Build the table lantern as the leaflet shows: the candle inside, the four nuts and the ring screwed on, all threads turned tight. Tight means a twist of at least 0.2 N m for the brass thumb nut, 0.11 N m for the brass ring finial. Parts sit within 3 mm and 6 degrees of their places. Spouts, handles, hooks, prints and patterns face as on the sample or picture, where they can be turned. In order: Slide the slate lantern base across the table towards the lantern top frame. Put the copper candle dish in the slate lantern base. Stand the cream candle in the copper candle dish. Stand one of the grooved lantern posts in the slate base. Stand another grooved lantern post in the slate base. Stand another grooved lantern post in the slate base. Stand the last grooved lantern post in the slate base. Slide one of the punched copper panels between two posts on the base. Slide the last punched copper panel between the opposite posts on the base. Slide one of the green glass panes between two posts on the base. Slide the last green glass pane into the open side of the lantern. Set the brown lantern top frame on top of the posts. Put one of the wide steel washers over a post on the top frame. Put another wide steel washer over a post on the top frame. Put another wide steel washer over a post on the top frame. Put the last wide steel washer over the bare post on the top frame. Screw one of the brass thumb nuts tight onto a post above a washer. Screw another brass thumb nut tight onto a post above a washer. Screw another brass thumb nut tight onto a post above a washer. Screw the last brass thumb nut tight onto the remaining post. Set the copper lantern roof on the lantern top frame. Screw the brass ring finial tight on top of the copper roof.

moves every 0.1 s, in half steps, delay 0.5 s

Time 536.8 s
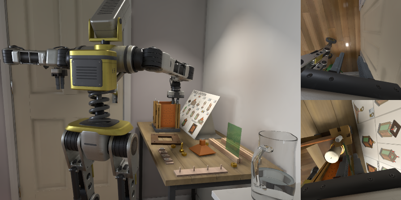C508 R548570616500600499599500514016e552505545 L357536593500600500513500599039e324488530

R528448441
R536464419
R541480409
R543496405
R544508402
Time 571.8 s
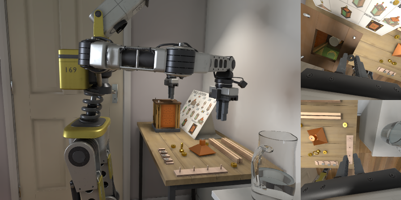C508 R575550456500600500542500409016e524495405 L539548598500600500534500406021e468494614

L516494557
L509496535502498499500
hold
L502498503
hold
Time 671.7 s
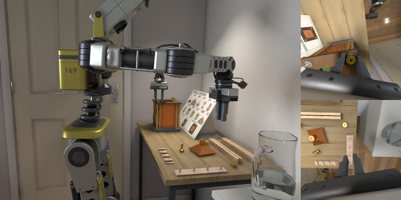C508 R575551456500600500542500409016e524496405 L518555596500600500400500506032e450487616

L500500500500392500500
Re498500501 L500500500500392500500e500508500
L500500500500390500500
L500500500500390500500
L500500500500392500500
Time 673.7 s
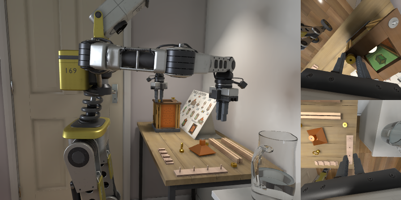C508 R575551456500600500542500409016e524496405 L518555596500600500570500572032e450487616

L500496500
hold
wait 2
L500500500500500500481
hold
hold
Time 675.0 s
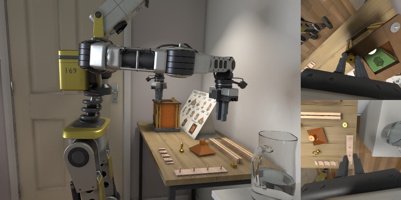C508 R575551456500600500542500409016e524496405 L518554596500600500567500574024e450487616

L501500502500610500500
L501500502500610500500
L501500502500608500500
L501500502500608500500
L503500501500610500500
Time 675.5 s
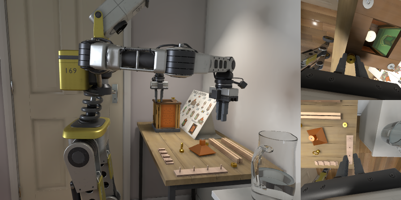C508 R575551456500600500542500409016e524496405 L518554596500600500600500497024e450487616

L503500501500610500500
L503500501500608500500
L503500501500608500500
L502500499500610500500
L502500499500610500500
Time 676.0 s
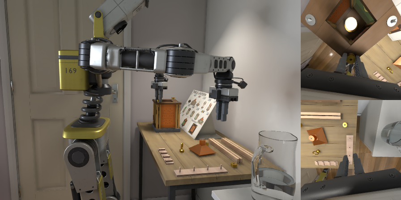C508 R575551456500600500542500409016e524496405 L518554596500600500557500418024e450487616

L502500499500610500500
L502500499500610500500
L502500499500610500500
L502500499500608500500
L502500499500608500500
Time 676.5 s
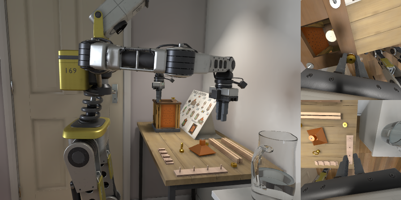C508 R575551456500600500542500409016e524496405 L518554596500600500457500410024e450487616

L502500499500610500500
L502500499500610500500
L502500499500610500500
L502500499500610500500
L502500499500608500500
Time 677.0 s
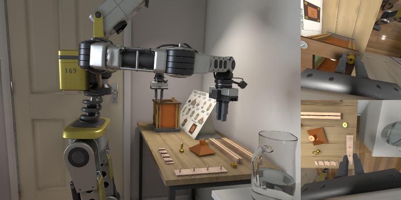C508 R575551456500600500542500409016e524496405 L518554596500600500400500492024e450487616

L500500500500608500500
L500500500500584500500e499508503
L500500500500540500500
hold
hold
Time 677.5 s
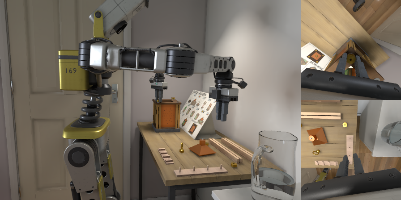C508 R575551456500600500542500409016e524496405 L518554596500600500443500582024e450487616

hold
L500500500500500500510
L500500500500500500508
hold
hold
L500500500500476500500
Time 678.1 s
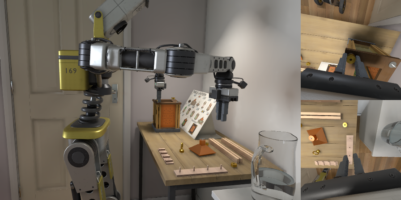C508 R575551456500600500542500409016e524496405 L518554596500600500488500599024e450488616

L500500500500432500500
L500500500500400500500
L500500500500392500500
L500500500500392500500
L500500500500390500500
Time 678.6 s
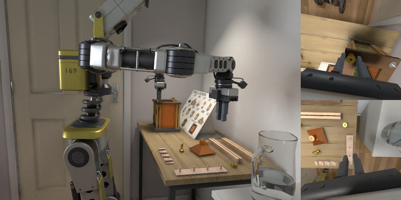C508 R575551456500600500542500409016e524496405 L518554596500600500486500599032e450488616

L500500500500390500500
L500500500500392500500
L500500500500392500500
L500500500500390500500
L500500500500390500500
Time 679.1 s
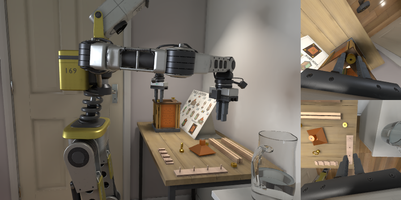C508 R575551456500600500542500409016e524496405 L518554596500600500417500556032e450488616

L500500500500390500500
L500500500500392500500
L500500500500392500500
L500500500500390500500
L500500500502390499500
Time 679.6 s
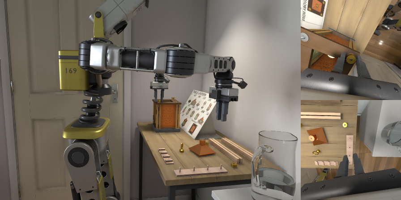C508 R575551456500600500542500409016e524496405 L518554596500600500415500447032e450488616

L500500500502392499500
L500500500500392500500
L500500500500390500500
L500500500500390500500
L500500500500392500500
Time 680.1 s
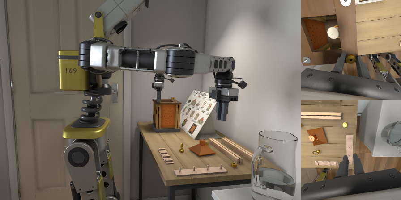C508 R575551456500600500542500409016e524496405 L518554596500600500504500400032e450487616

L500500500500392500500
L500500500500390500500
L500500500500390500500
L500500500500392500500
L500500500500392500500
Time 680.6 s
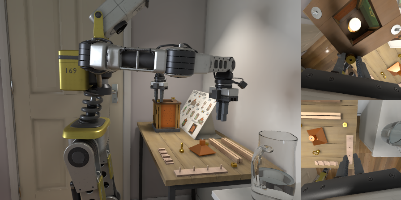C508 R575551456500600500542500409016e524496405 L518554596500600500583500444032e450487616

L500500500500416500500
L500500500500460500500
L500500500500490500500
hold
hold
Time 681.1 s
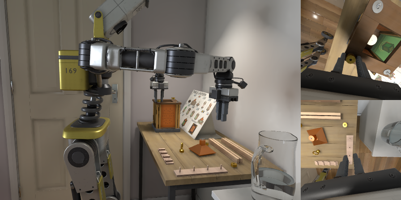C508 R575551456500600500542500409016e524496405 L518554596500600500590500544032e450487616

L500500500500500500481
hold
hold
hold
L502500499500524500500
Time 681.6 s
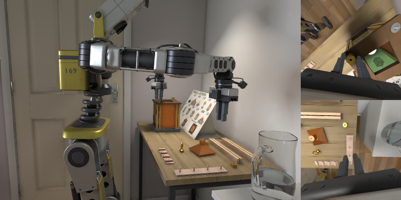C508 R575551456500600500542500409016e524496405 L518554596500600500567500575032e450487616

L502500499500566500500
L500500500500594500500
L500500500500602500500
L500500500500602500500
L502500499500602500500
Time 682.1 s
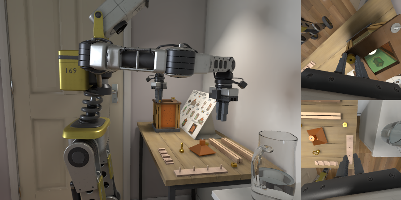C508 R575551456500600500542500409016e524496405 L518554596500600500568500573024e450487616

L502500499500602500500
L500500500500602500500
L500500500500604500500
L500500500500604500500
L502500499500602500500
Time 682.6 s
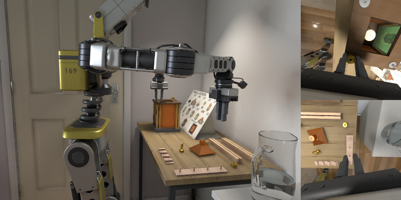C508 R575551456500600500542500409016e524496405 L518554596500600500600500492024e450487616

L502500499500602500500
L502500499500602500500
L500500500500602500500
L500500500500604500500
L500500500500604500500
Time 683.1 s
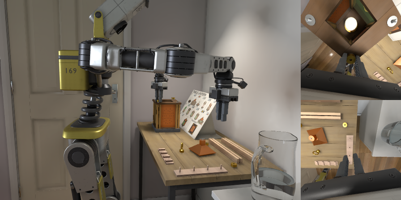C508 R575551456500600500542500409016e524496405 L518554596500600500549500413024e450487616

L502500499500602500500
L502500499500602500500
L502500499500602500500
L500500500500602500500
L500500500500604500500
